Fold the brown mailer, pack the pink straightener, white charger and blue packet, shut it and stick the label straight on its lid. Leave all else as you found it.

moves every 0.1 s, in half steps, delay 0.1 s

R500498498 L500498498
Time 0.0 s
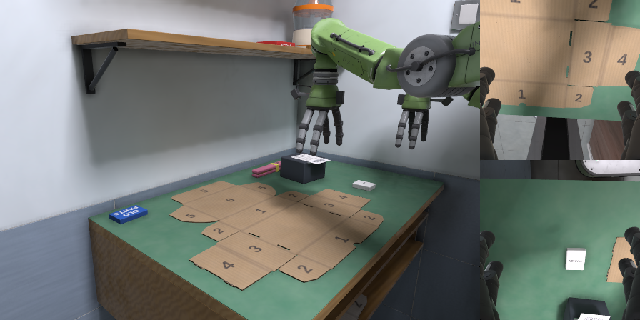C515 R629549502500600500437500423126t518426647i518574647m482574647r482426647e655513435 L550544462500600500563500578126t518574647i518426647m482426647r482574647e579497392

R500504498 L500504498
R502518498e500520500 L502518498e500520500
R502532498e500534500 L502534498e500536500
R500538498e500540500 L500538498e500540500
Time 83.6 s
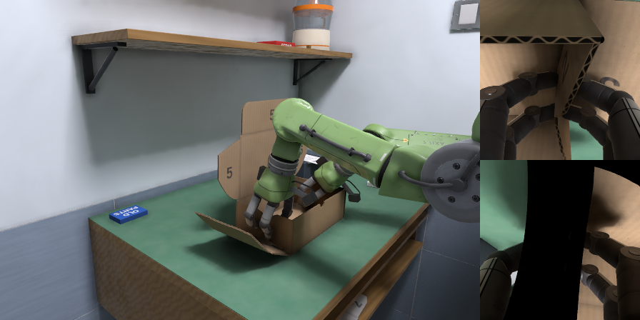C515 R545583473453569555436516425006t518495644i518517644m482512644r482491646e644532409 L513584423482597516433500426000t518505645i518492639m482494638r482508638e571531353

Rt500504499m500494498r500512495
R514546503t500503499i500502500m500495498r500511495
R514544503
R512532503508502508500r500511496 L500510500498500496500
R508518504508502506500 L500508500496500494500
R504506504506502504500i500501501r500510496 L500508502494500494500
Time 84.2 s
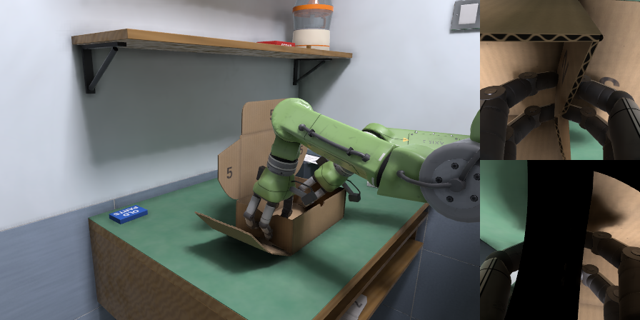C515 R545583473454570555436516425008t518495644i518519644m482513644r482492645e644532409 L513584422483597515433500426000t518505645i518492639m482494638r482508638e571531353

R502494502m500495499 L502506500494500492500
R500492500506500504500t500502499m500494498 L500504500493500490500
R500494500t500500499i500502500m500495498r500507497 L500502498491500488500
Rt500499500i500504500m500496498r500505498 L500500496489500489500
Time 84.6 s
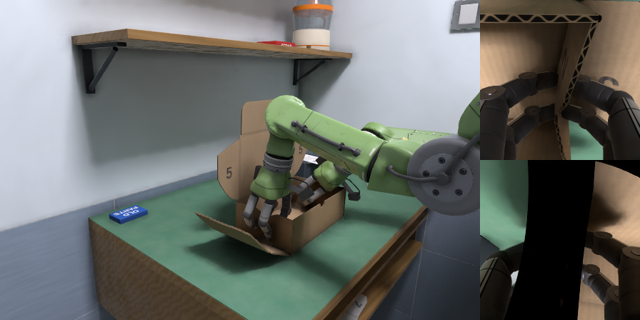C515 R545582473454569556436517426009t518496644i518520645m482514645r482492645e645532409 L513584423488599511433500425000t518505645i518492640m482494638r482508638e569530355

L500500496491500488500
L500502496494500492500
Rt500499501i500503501m500499500r500504498
Rt500498501i500503501m500500501r500503499
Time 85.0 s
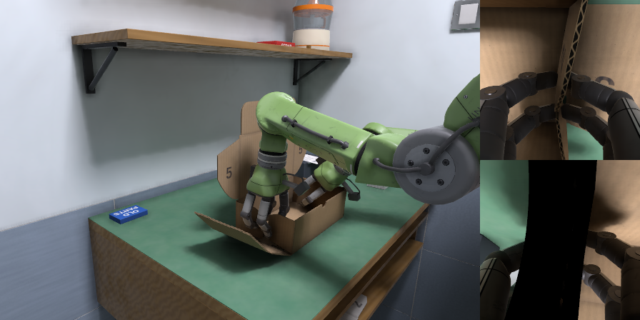C515 R545582473454568556435517426014t518495644i518524645m482515645r482492646e645532409 L513584422493600506433500425000t518505645i518491640m482494638r482508638e566528359

hold
Rt500500499i500501500m500498499r500504498
R502500500500500502500t500502499i500498500m500495498r500506497
Rt500503499i500496499m500494497r500507496
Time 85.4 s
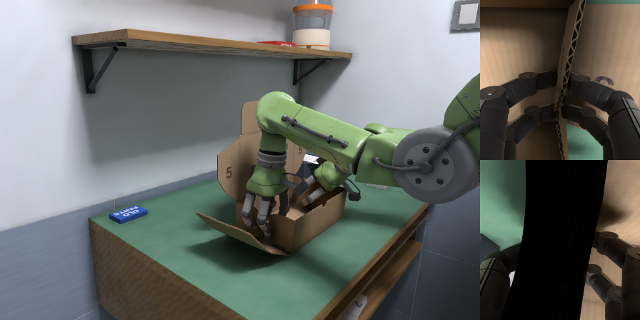C515 R545582473453568556435517426017t518494645i518526645m482517646r482492646e645532409 L513583422493600506433500425000t518505645i518491640m482494638r482508638e566528359

Rt500503499i500495499m500493497r500508496
R502498500500500500500i500496499m500492497r500509496 L502498500500500500500
hold
R500498498m500493498
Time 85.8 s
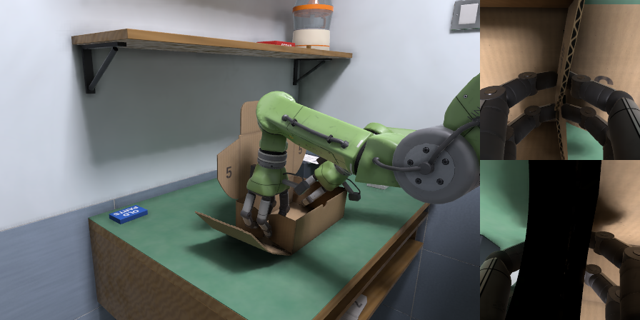C515 R545582474454568556435517426010t518496644i518522644m482515645r482493645e645532409 L513583422493600506433500425000t518505645i518491640m482494638r482508638e566528359

Rm500494498
L500500498
Rt500502499i500499500m500494498
R502500498i500501500m500495498 L502502498
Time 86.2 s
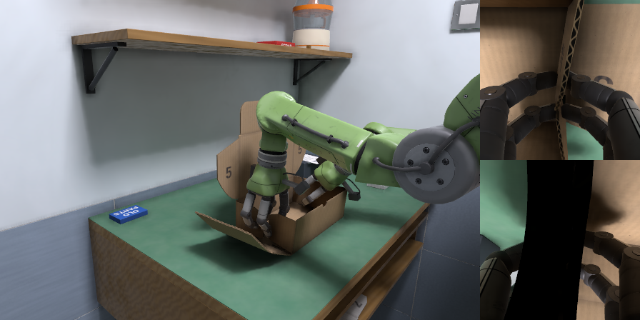C515 R545582474454569556435517426010t518496644i518521644m482515645r482493645e645532409 L512583422493600506433500425000t518505645i518491640m482494638r482508638e566528359

R500502496502498502500t500499500i500503501m500498499r500505498 L504504498500500498500
hold
Rt500501500i500501500m500497499r500507497
Ri500499499m500494498 L502504498
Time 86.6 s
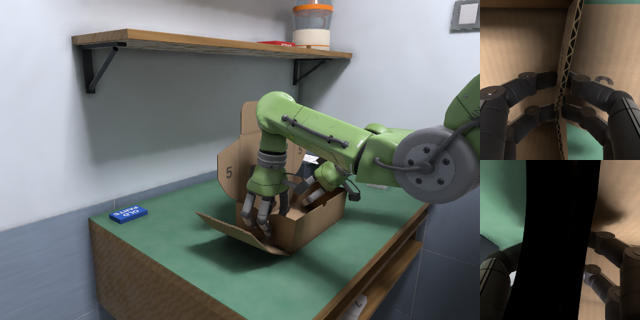C515 R545582473453568556436517425013t518495644i518523645m482515645r482492646e645532409 L513583422493600506433500425000t518505645i518491640m482494638r482508638e566528359

Rt500503499i500497499m500493498r500509496
Ri500497499m500492497r500510495 Lt501499500
Rt500507496i500490497m500486494r500517491 L502504498502500502500t501499499i500506498m500508496r500493497
Rt500510495i500488496m500483492r500520489 L504504498504500504500t501498499
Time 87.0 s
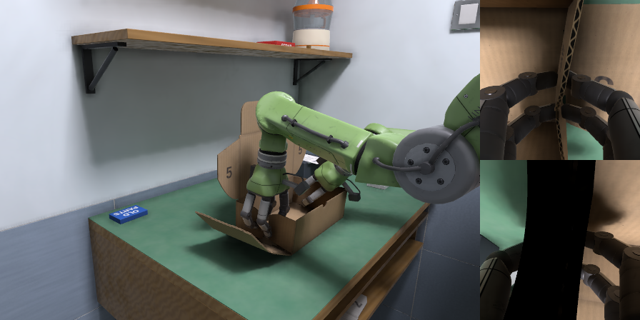C515 R545582473453568556436517425009t518496644i518521644m482514645r482492645e645532409 L513583422493600506433500425000t518507646i518492640m482494638r482508638e566528359

L504506498506500506500t501495497i500504498
L502506496506500508500t501492496r500492496
Rt500508496 L502506496504500506500t500490495
hold
